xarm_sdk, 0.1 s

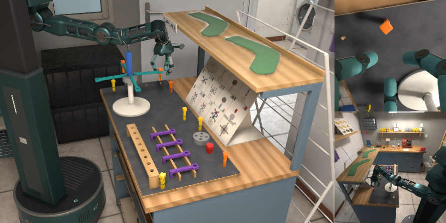R 267 -582 143, 0 -1 -100, -99 -12 0, 39, tips 0 -28 152, 24 14 153, -24 14 152. Base. Camera -1149 -1288 834, 78 38 -51, 44 -90 1
arm.set_servo_cartesian([266.6, -582.3, 142.6, 179.9, -0.4, -83.3])
arm.set_gripper_position(225)
arm.move_thumb(0.0, -28.0, 152.3)
arm.move_index(24.1, 13.9, 152.6)
arm.move_middle(-24.1, 13.9, 152.3)
base.move(0.0, 0.0, 0.0)

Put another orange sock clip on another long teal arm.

arm.set_servo_cartesian([271.9, -588.6, 130.4, 179.9, 0.8, -99.3])
arm.move_thumb(0.0, -28.1, 152.3)
arm.move_index(24.5, 13.6, 152.5)
arm.move_middle(-24.6, 13.6, 152.2)
base.move(0.1, 0.0, 0.0)
